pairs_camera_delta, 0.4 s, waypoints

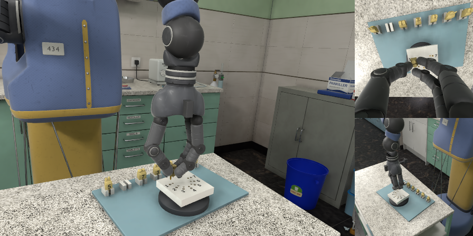R -7 103 537, -7 96 26, 90 -5 43, 3, tips 0 -14 176, 15 16 178, -15 5 175. Base. Camera 1201, 6 -96 -27

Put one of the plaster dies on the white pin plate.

position x=+0 y=+8 z=+2 rotation rx=-0.4 ry=+0.0 rz=-0.2 grip=-3 thumb thumb_x=+0 thumb_y=+6 thumb_z=-2 index index_x=+0 index_y=-10 index_z=-4 middle middle_x=+0 middle_y=+0 middle_z=+0 | base forward=+0 left=+0 turn_left=+0.0
